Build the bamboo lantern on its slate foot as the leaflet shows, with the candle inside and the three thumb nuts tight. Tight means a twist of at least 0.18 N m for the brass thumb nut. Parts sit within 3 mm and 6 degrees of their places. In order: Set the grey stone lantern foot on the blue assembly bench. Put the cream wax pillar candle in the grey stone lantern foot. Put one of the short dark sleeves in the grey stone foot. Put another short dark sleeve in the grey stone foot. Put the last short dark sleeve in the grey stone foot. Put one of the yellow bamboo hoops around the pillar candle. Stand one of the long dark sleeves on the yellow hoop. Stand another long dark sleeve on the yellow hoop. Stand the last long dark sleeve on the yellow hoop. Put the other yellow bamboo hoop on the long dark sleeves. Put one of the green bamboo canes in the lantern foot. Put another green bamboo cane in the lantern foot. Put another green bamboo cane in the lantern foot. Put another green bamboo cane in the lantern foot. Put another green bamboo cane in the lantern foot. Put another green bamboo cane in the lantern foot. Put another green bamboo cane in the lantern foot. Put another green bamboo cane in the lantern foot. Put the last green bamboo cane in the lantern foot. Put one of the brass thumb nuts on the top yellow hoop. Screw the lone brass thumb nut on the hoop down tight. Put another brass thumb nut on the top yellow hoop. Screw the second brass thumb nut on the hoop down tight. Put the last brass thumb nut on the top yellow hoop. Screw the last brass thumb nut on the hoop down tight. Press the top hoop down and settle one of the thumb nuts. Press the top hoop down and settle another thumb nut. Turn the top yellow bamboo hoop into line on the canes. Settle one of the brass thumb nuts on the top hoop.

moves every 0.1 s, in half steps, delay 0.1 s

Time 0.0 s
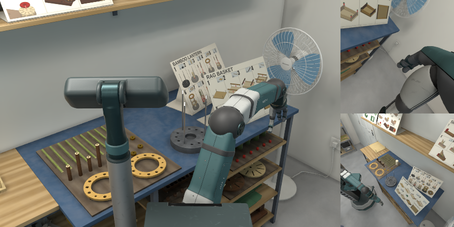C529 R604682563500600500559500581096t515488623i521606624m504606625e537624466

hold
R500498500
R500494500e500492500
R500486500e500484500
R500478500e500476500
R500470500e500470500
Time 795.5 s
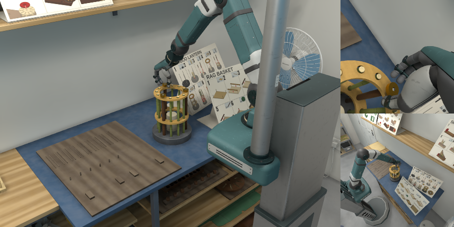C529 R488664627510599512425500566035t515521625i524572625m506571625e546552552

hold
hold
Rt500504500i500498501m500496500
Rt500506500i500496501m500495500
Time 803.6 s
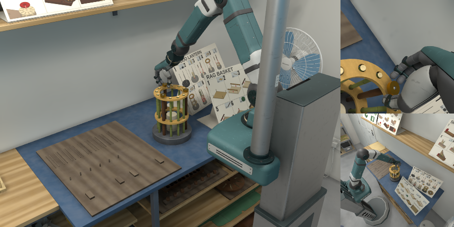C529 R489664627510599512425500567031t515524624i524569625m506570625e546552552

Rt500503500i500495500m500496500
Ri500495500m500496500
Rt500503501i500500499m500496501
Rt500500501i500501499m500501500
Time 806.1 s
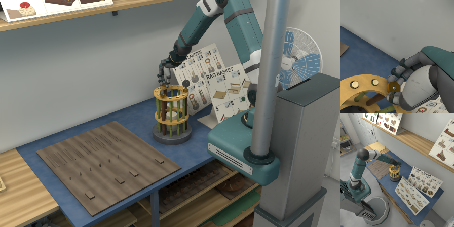C529 R489664627491600496453500589015t511530623i526558625m507563625e547552553

R500502500493522514500
R500504500495520514500
R502504500496512508500t514536483
R502502500t508535484
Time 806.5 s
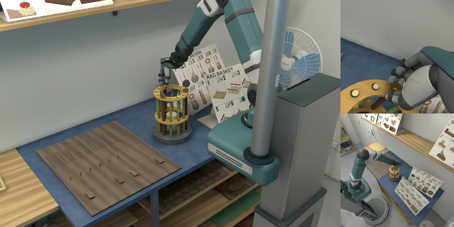C529 R488664627481598494466499594014t515531624i525556624m505564625e547552552

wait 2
Rt503518494i497493497m500489496
Rt500499500i500499500m500499500
Rt500498500i500502500m500502500
Rt500496500i501503500m500504500
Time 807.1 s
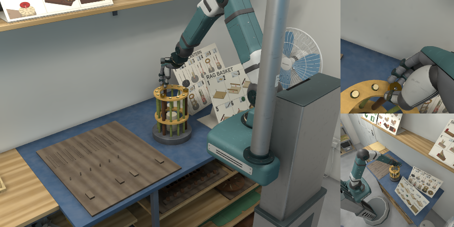C529 R488664627481598494466499594017t516529624i525558624m505564626e547552552

Rt500493500i501510500m500508500
Rt500493500i500512500m501508499
Rt500496501i499510501m501503500
Ri498504501m501499500
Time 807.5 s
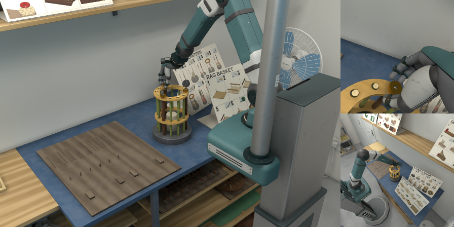C529 R489665627481598493467500594032t515523624i526568624m506573625e547552553

hold
Rt500501500
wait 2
Rt500499500i500502500
Rt499492501i500511502m500505501
Rt499480502i499523502m500517502
Rt500471500i498527500m499525502
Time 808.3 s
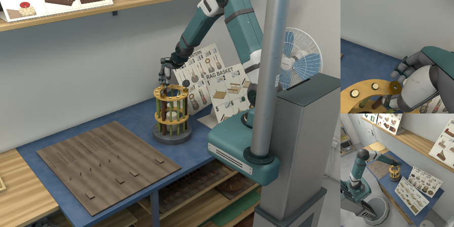C529 R488665627481598493467500594036t515521625i524573626m506571625e547552553

Rt501473497i497524497m498526500
Rm498521498
Rt500492498
hold
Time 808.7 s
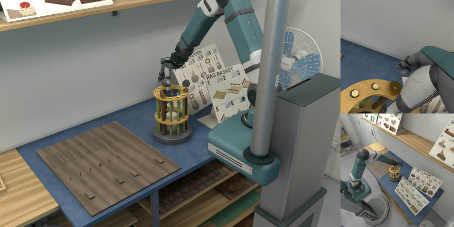C529 R488665627481598493467500594096t516491624i521603625m505601627e547552553

hold
R500498500502496498500t500512502i500488501m500488500
R498498498506492496500t500514502
R496496496508486494500t500515501i500488500m500489500
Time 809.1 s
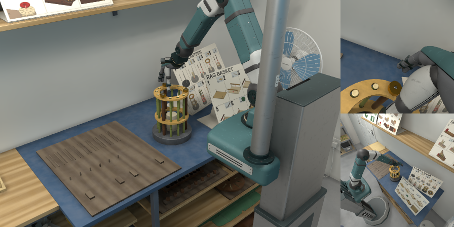C529 R488665627481598494466500594096t515490624i521602625m504604626e547552552

R496496496512480489500t500510499i500492499m500489499
R496496496511476487500t500509500i500490500m500489500
R496498494511474485500t500512500i500489500m500488500
R496498496509474484500t500512500i500488500m500488500
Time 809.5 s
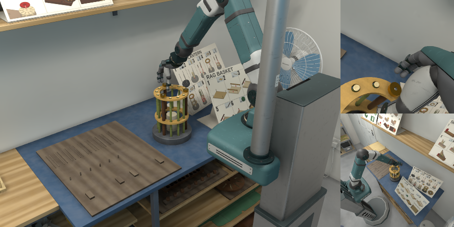C529 R488664626489599499453496588065t515507624i521586625m504588625e547552552

R496500496507474482500t500510500i500489500m500488500
R496502498505476482500t500509500i500495500m500493500
R498502498503480486500t500502500i500496500m500495500
R500500498504486490500t500503500m500497500
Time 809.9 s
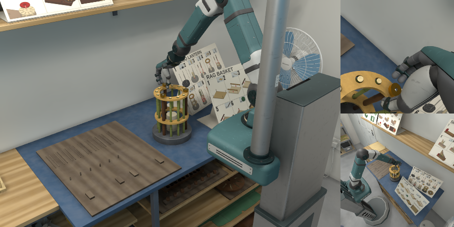C529 R488664626501600504437498578039t515519625i521573626m504574625e546552551

R500500498502492494500t500503499i500495499
Rt501511498i500491498m500496499
R498500500500498500500t500504499i500497499m500498499
Rt500498501i501503501m499500500
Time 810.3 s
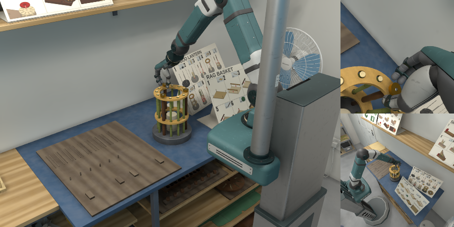C529 R488664626506600506432500573030t515524624i521568625m504571625e546552552

R500500500500500500500t499495501m500501501
hold
Ri500501500
hold
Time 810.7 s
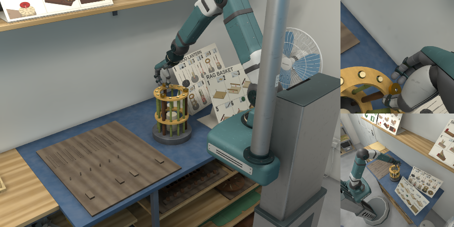C529 R488664626506600506432500573033t515523624i521571625m504571626e546552552

hold
R500502500
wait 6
R502500500t500504499i500497499m500498499
R502500502t501513497i499492498m500495498
Rt500505500i500496500m500495500
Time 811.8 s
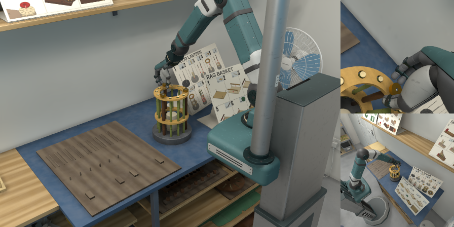C529 R488664626506600506432500573032t515523624i521570625m504570625e546552552

Ri500498501
Rt500494501i500499501m500502501
Ri500496500
Rt500502500i500498500m500498500
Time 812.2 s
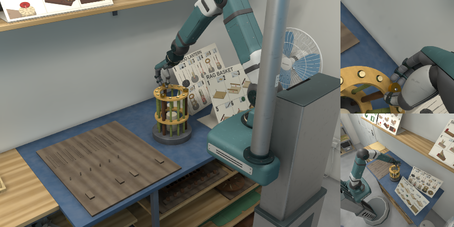C529 R488664626506600506432500573023t515528624i521566625m504567626e546552552

Rt501519495i500490497m500492498
Rt503532489i499482493m500488496
Rt504535484i499477490m500487494
hold
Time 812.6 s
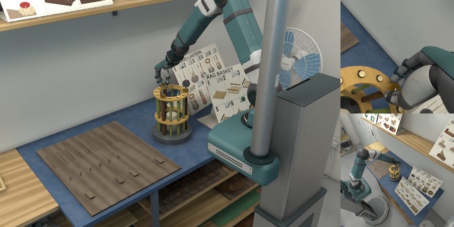C529 R488664626506600506432500573017t517532623i521563625m504565625e546552552

Rt499530486i499475489m501486495
hold
Rt497528487
Rt498512495i503488495
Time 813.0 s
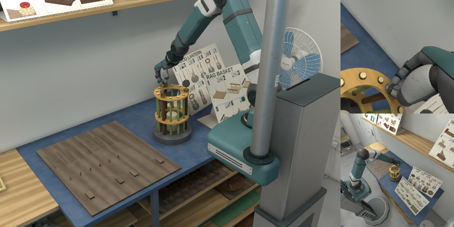C529 R487664626506600507432499573000t521549617i517553622m504561624e546552552

Rt498507498i503490497m500492497
Rt497503500i503491498
Rt494482507i501505502m499500501
hold
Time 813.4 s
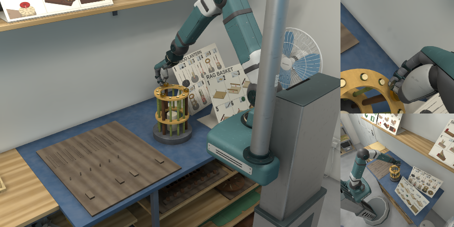C529 R487664626506600506432500573000t521550618i520557624m505561625e546553552

hold
Rt494485504
Rt495491501
hold
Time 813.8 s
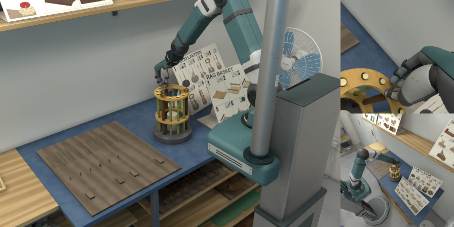C529 R488664626506600506432500573014t517534625i521561625m504564626e546552552

R500500500m500496499
Rt500502500m500495498
Rt501504500
Rm500495498
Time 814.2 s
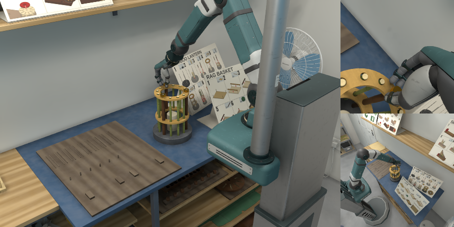C529 R487664626506600506432500573018t513529625i521561625m504563626e546552552

Rt502503499
Rt501501499i500502500m500497498
Rt501491499i500510500m500506498
Rt501489499m500508498
Rt500491500m500508499
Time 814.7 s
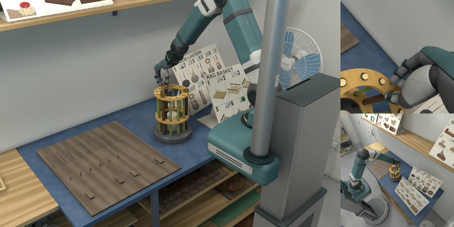C529 R487664626506600506432500573019t515529624i521564625m504564625e546552552

Rt500497500m500505501
Rm500502501
hold
R500498500
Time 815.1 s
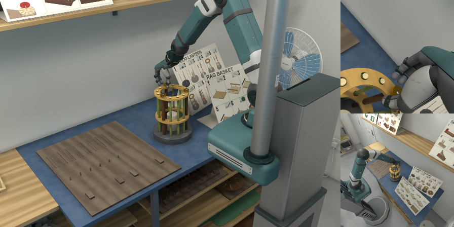C529 R488664626506600506432500573035t516521624i521571626m504572625e546552552

hold
R504498500504500502500
R510500500506498502500
R510500502508494500500
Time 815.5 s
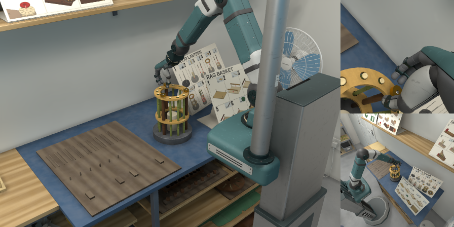C529 R488664626505600508432498573035t516522624i521571626m504572625e546552552

R508502504508492496500
R506502506506492496500
R504502506504494496500
hold
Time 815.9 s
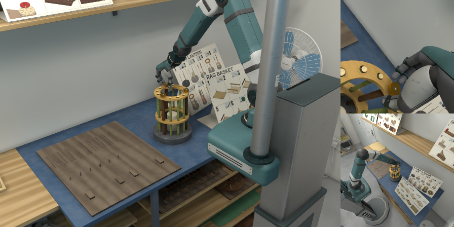C529 R490664627507599513428496569035t516522624i521571626m504572625e547552551

R502500502502498498500
hold
R500500500500500500500
hold
hold
